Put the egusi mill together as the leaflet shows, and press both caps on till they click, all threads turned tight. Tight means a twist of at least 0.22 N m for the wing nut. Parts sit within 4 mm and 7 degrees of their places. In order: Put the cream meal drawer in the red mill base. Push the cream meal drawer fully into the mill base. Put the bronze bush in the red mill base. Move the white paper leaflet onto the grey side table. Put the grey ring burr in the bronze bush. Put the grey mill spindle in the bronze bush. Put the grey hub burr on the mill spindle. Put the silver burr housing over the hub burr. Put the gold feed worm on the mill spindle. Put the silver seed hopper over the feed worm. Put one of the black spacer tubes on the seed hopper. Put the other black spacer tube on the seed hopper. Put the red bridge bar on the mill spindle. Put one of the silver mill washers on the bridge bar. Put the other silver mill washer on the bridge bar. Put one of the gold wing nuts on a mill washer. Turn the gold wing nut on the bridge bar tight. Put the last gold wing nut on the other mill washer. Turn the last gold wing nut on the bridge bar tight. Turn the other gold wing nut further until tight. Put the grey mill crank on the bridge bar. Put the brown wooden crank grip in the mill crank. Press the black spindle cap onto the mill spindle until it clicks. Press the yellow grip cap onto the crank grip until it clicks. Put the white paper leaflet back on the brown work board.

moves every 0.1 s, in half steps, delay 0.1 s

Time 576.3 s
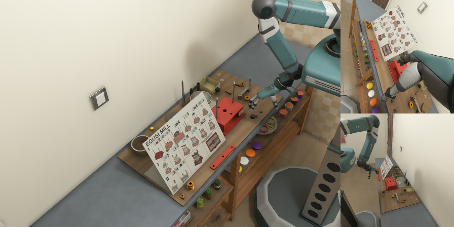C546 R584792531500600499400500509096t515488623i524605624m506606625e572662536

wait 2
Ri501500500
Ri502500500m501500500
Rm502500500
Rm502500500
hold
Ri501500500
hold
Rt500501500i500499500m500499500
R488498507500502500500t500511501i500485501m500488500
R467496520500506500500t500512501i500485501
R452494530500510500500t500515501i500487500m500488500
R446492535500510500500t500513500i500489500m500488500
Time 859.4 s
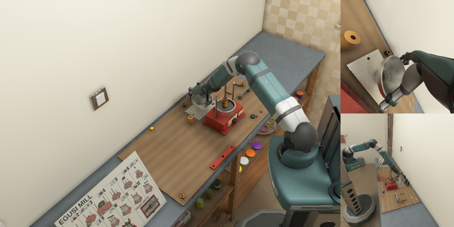C546 R514827591521594528420500561096t515473615i521618617m504619618e556709512

Rt500502501i500495503m500495503
Rt500503502i500494503m500495503
Rt500504502i500495503m500494503
Rt500504503i500501500m500495503
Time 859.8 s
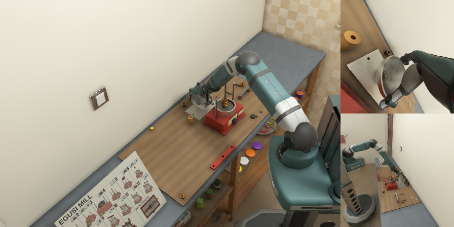C546 R514827591521594528420500561096t515477617i521611621m504612622e556709512

Rt500504503i500502499m500495503
Rt500499500m500495502
Rt500502500i500495502m500499500
Rt500511503i500489504m500496500
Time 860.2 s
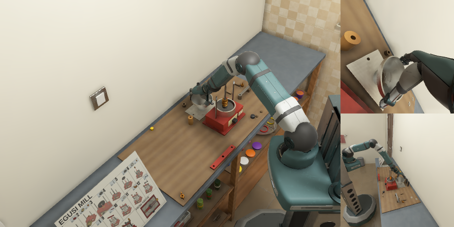C546 R514827591521594528420500561096t515478618i521612621m504609625e556709512

Rt500520505i499484505m500493500
Rt500522506i499484505m500491501
hold
Rm501490502
Rm501490501
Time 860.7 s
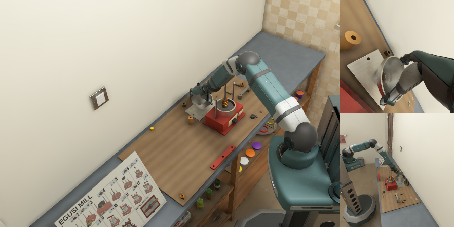C546 R514827591521594528420500561096t515482620i521611622m504609624e556709512

Rt500519504
Ri499489504m500490502
R500502500500500500500t500515504m501489502
Rt500514503i499487504
Rm501487502
hold
Ri500490503
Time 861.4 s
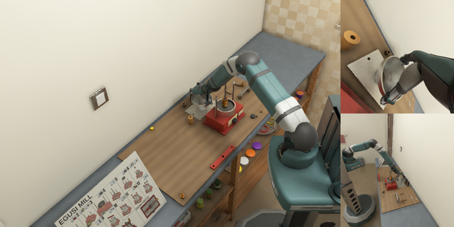C546 R514827591521594527420500561096t515484621i522612621m504610624e556709512

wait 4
R498498499
R498490499
R498476499
R498456499
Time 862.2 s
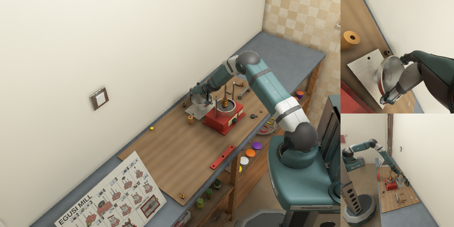C546 R514825591521594527420500561096t517484621i522612621m504610624e556707511

R497430497
R492410486500498500500
R477410457500494500500
R463422428500488500500
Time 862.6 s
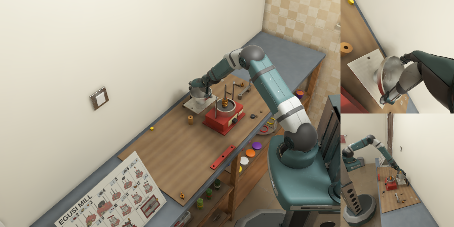C546 R512808587520594528419500559096t517484621i522612621m504610624e558695504

R448440404500484500500
R442452393500480500500
R438456387498478499500
R438458387498478499500
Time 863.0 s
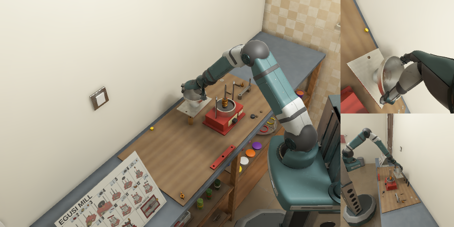C546 R501797566516594531412500547096t517484621i522612621m504610624e556683491

R438458385498478499500
R441456384500478500500
R444454381500476500500
R449456379498476499500
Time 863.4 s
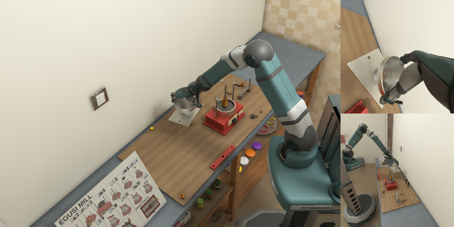C546 R489788543511594533405500532096t517484621i522612621m504610624e556674477

R455454374498476499500
R460454374498476499500
R467452372500474500500
R474452371500474500500
